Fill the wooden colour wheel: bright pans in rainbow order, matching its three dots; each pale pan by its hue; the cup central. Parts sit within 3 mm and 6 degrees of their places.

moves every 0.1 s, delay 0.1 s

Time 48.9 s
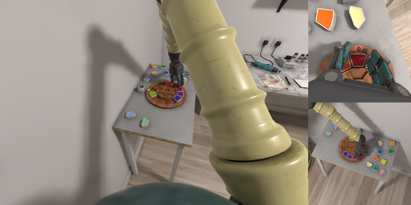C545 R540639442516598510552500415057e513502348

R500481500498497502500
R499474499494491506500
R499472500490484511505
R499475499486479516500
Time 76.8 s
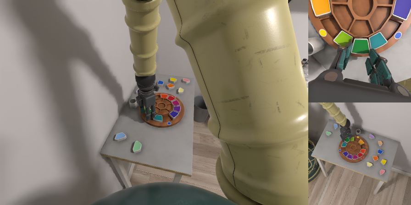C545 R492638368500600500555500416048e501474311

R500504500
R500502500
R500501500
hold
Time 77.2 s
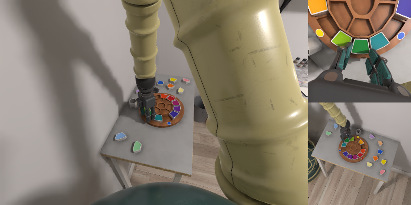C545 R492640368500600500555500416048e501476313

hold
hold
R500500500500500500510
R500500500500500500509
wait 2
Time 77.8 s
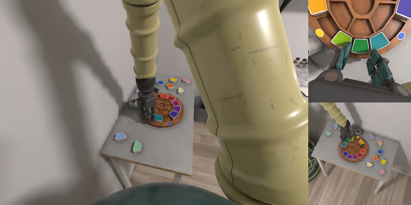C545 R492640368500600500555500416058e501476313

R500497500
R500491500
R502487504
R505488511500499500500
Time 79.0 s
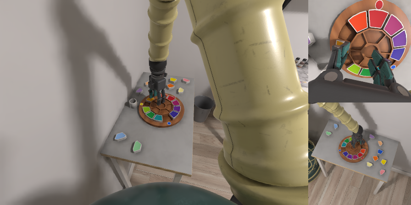C545 R506634397500600499562500421063e513480327

R523500547501496499500
R523500548501497500500
R523500548501496500500
R524500548501496500500
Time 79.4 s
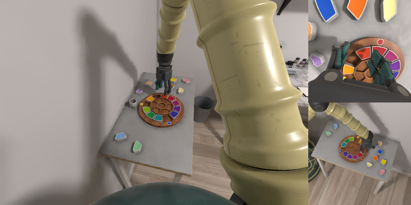C545 R515634418500600499566499425063e521487339

R523500548501496500500
R522501547501496500500
R523502547501497500500
R523503548501496500500
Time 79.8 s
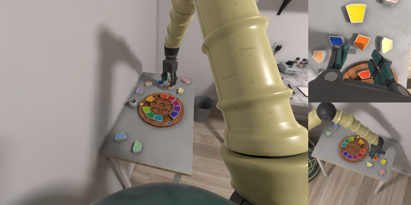C545 R525635439500600499570500429063e529497350

R521504545501496500500
R519506539501497500500
R514506530501498500500
R509505521501498500500
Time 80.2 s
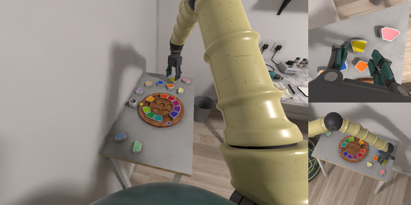C545 R535636458500600499574500433063e537510360

R505503512
R501501505
R499500501
hold
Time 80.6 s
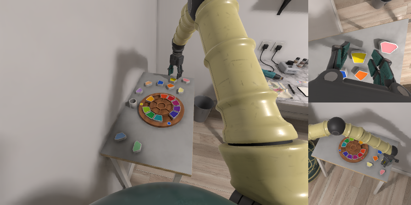C545 R538638465500600500575500434063e539515363

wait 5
R499499500
hold
hold
hold
R501504499
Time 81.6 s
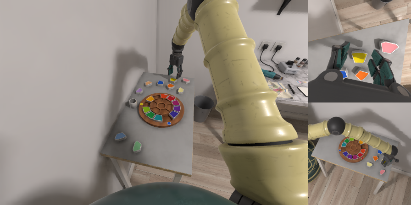C545 R537638465500600500575500434063e539515363

R501508499
R500511500
R500510500
R500506500
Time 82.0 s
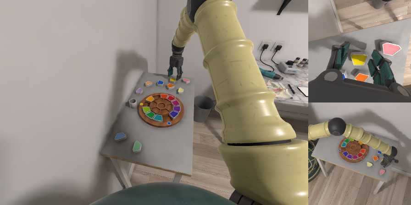C545 R538642465500600500575500434063e539517364

R500503499500500500478
hold
hold
hold
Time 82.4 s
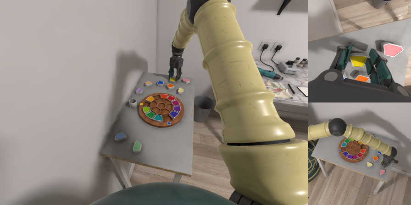C545 R538643465500600500575500434048e539518365

R499498500
R499492500500500500492
R499483499
R494477492500495500500
R488476485500489500500
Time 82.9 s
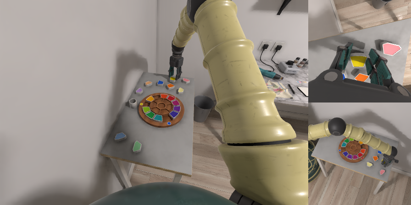C545 R538640465500600500575500434048e539516364

R480482474500481500500
R473489466499475500500
R468495460499470499500e501473482
R466498457499468500500e502474482
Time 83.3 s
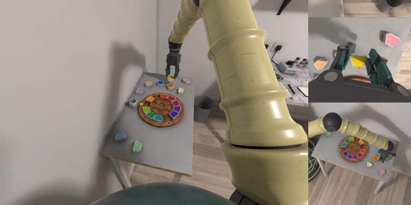C545 R530633455500600501590500456048e538504357

R465499456499467500500e501477483
R465499456499467500500e501479484
R464499456499467500500
R465499457499467501500
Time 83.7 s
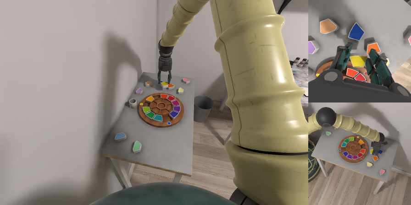C545 R515632436501600501600499504048e538494349

R465500456499467501500
R465500456499467500500
R465499457499467500500
R465500457499468500500
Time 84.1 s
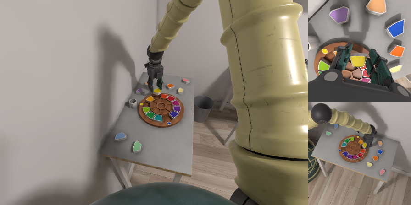C545 R500632417500600501586499552048e538487343

R469501461499472500500
R475502467499476500500
R481503476499482501500
R487503485499488501500
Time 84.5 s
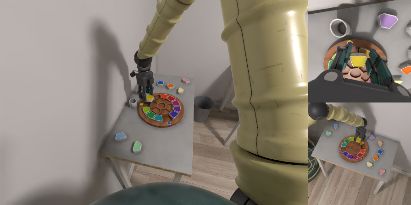C545 R487633400501600500556499583048e536484339

R493502492500494500500
R497502496500497500500
hold
hold
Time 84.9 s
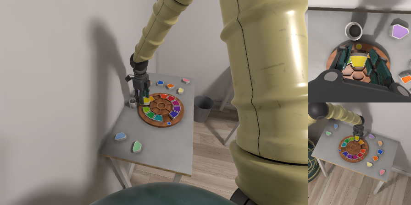C545 R483634395500600500545500589048e535484339

hold
R500500500
hold
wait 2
R500504500500501500500
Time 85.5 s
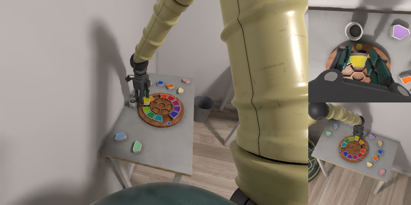C545 R483634395500600500545500589048e535484339

R501509500
R501511501500501500500
R500510500
R499507500
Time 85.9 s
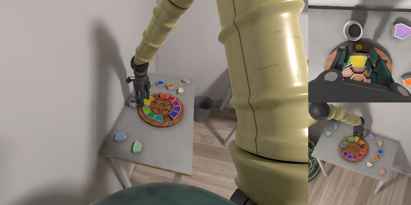C545 R483638395500600500546500589048e534485341

R500505500
R500503500
hold
hold
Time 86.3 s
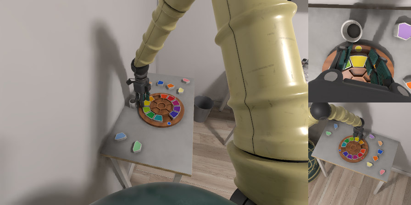C545 R483640396500600500546500589048e533487342

hold
hold
R500500500500500500510
R500500500500500500509
hold
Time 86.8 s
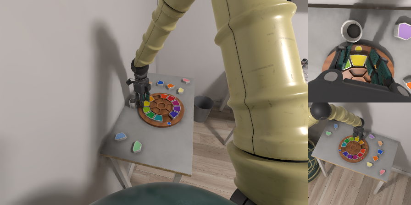C545 R483640396500600500546500589057e533487342

hold
R500495499
R500487499
R503479503500502499500
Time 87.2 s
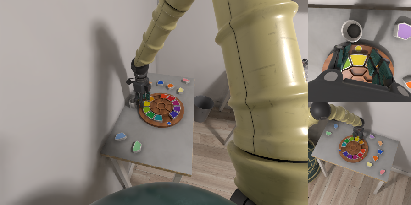C545 R483639395500600500546500589057e533487341

R509475508500505499500
R519478516499509499503
R529484525499514499500
R536492531499518498500
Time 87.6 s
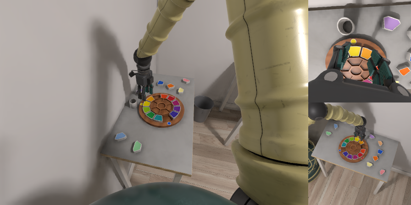C545 R489629401501600499555500583060e538482338

R539497533498520498500
R541500535498521498500e515512513
R543502536498521498500e515514514
R542506535498521498500e511516516
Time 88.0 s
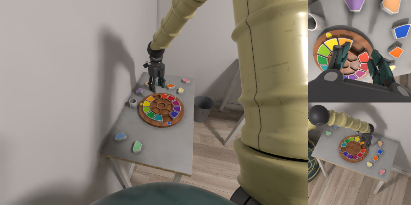C545 R507628416503600496578500563060e544485342

R541509535498521498500e510519518
R538513533499519498500e509521519
R535519529499517498500
R527518522499513499500
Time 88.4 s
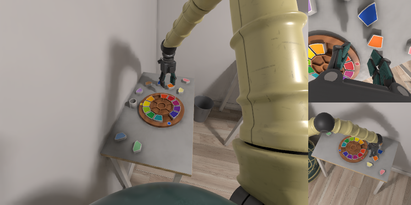C545 R524633430503600491593500537060e550493350

R518511515500509499500
R510504509500505499500
R504501503500502500500
R501500501
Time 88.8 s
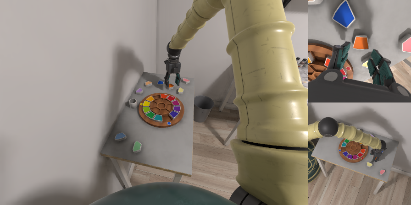C545 R531637437503599489597500526060e551500355

hold
hold
hold
R499505500500501500497
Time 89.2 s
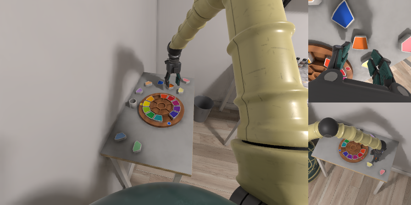C545 R531637437503599490597500525060e552500355

R499510500
R500512500
R500510500
R500507499
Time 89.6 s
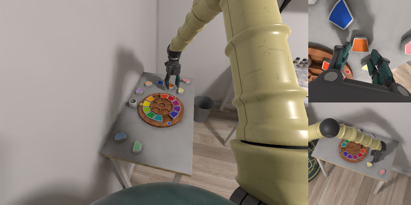C545 R531641437503599489597500524057e551502356

R499504499501500500484
hold
R500499500
hold
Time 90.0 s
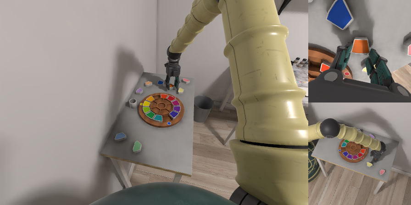C545 R531643437502600490597500524048e551503357

R500498500500500500492
R500491500
R499483499500499500500
R497478497500494499500
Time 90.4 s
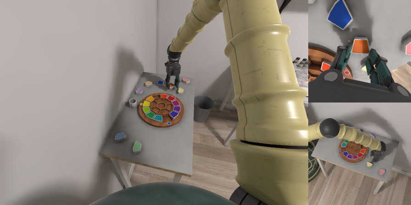C545 R531641437502599490597500525048e551503356

R495477496500486499500
R491482494499476500500
R489490492499468500500
R488496491500462500500
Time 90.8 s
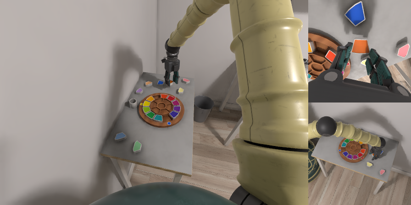C545 R528633435506599491587500550048e553497353

R487498490500460500500
R486499489500459500500
R485499489499459501500
R485500490499458501500
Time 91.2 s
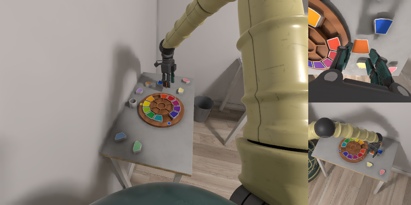C545 R523632430510599496543499590048e556495352

R486500490500458500500e516500499
R486499489500459500500
R486499489500459501500
R486500489500459501500
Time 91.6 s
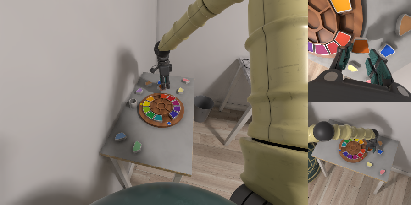C545 R517632426511599502481500598048e563495351

R486500489500458500500
R485500489499458500500
R485500489499459500500
R486500490500459501500e523510503
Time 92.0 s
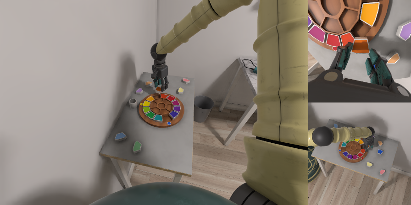C545 R510632421508599508426501568048e570497351

R486500490500459501500e524512504
R487501491500463501500e521513504
R489502492500469500500e516512504
R492502494500477500500e511509504
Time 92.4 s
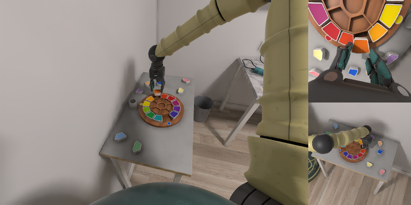C545 R505632417502599511401500516048e578501353

R495502496499485500500
R497503497499492501500
R498503498500496500500
R499501499
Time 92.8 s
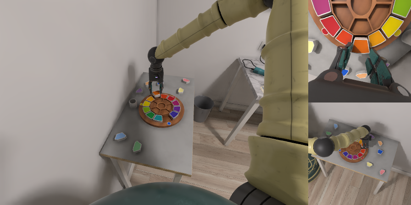C545 R503634416499599510400500496048e582504354

hold
hold
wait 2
R500504499
R501509499
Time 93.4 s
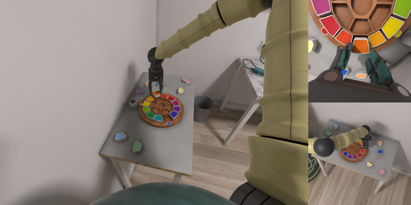C545 R503634416500599511400500495048e582504354

R501511500
R501510500
R500507499
R500504499
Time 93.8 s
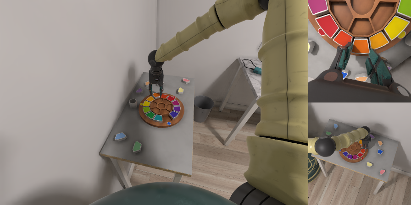C545 R503638416500599511400500495048e581506356

R499502499
hold
hold
R500501500500499500500
hold
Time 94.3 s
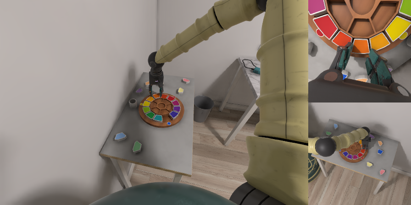C545 R503640415500599511400500496048e580506356

hold
hold
R500501500500500499510
R500501500500500499509
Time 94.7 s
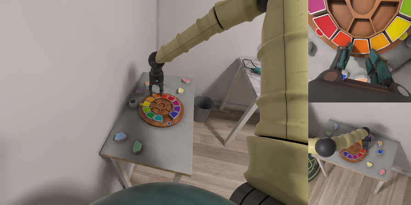C545 R503640415499599510400500495048e581507356

hold
hold
R500499500
R499493500
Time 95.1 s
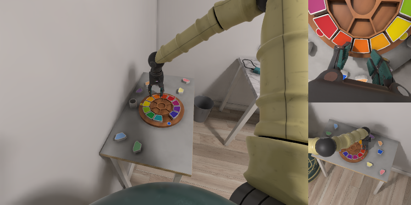C545 R503640415500599510400500495057e580507356

R499487501501501500500
R500487505500507500500
R501491510499514500506
R501494518498524500500e489500502
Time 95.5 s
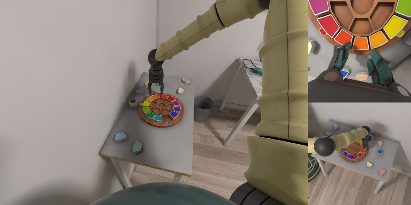C545 R503636417500599511400500499057e580505355

R502495524498532500500e484502504
R502497528498537501500e480503506
R502499531499539501500e478505508
R502501532499541501500
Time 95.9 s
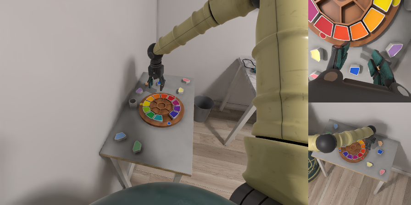C545 R504633426503600506409500542063e574505357

R502502532499541501500
R502503531499541502500
R502504531499540502500
R502506528500536502500
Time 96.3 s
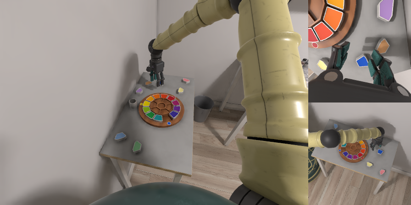C545 R505634440503600501451500587063e564509360

R501507523501531502500
R501506516501522501500
R501504510500514501500
R501503505500507500500
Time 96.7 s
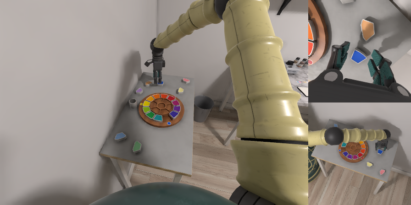C545 R505637450501600500495500600063e557514364

R500501503501503500500
hold
R500499499
hold
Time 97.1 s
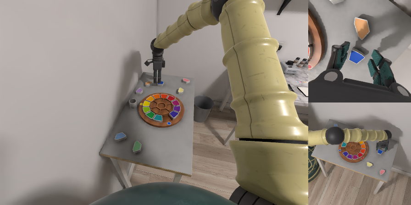C545 R505638452500600500502500600063e556515364

hold
hold
R500504499
R500508499
